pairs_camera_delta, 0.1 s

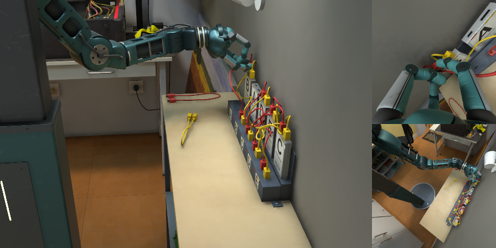R 192 -186 1384, 82 47 34, -57 75 35, 13, tips 0 16 118, 12 7 150, -12 7 150. Base. Camera 688, 0 -88 -48

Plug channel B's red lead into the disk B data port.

position x=-2 y=+0 z=+2 rotation rx=-3.5 ry=+0.7 rz=-0.2 grip=-13 thumb thumb_x=+1 thumb_y=+0 thumb_z=+0 index index_x=-21 index_y=-12 index_z=-14 middle middle_x=+21 middle_y=-12 middle_z=-15 | base forward=+0 left=+0 turn_left=+0.0
